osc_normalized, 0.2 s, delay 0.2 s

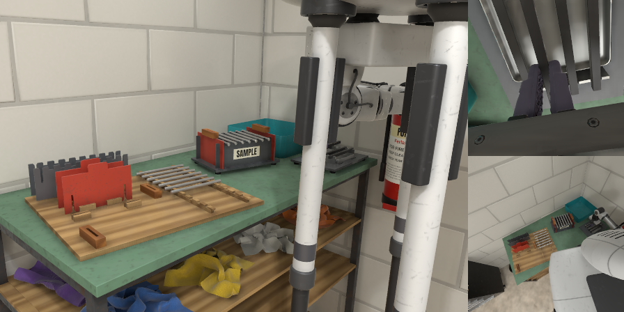R 611 -302 71, 0 0 -100, -94 -35 0, 9. Base. Camera -523 687 413, 85 -46 -26, -47 -88 2

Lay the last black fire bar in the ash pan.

[0.005, -0.001, -0.042, 0.000, 0.000, 0.000, 0.99, 0.000, 0.000, 0.000]
